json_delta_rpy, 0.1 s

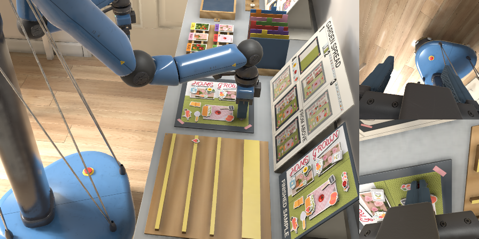R 599 -184 21, 0 0 -100, -35 -94 0, 4. L 300 290 36, 0 0 -100, 0 -100 0, 94. Base. Camera 168 -1175 953, 17 72 -67, 97 -23 0

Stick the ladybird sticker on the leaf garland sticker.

{"right": {"position": {"x": 0.1, "y": 0.0, "z": 6.1}, "grip": 0.07}}
